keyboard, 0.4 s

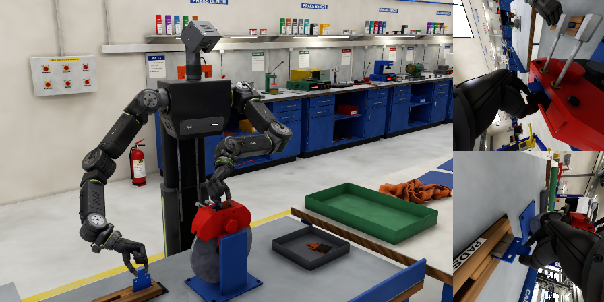R -275 681 1143, 42 70 -57, 81 0 59, 8, tips 12 24 104, 13 53 105, 6 36 56, -8 34 50, -18 33 45. L -14 478 1192, 41 71 -57, 81 0 59, 8, tips 13 -24 104, 14 -53 105, 6 -37 57, -8 -34 51, -17 -33 46. Base. Camera 1526, 0 25 97, 100 2 0

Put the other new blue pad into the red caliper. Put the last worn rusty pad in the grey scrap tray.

R> r46 x8 middle 0 1 -3 ring 0 1 -2 little 0 1 -2 L> a1 r21 x8 middle 0 0 -1 ring 0 0 -2 little 0 0 -1
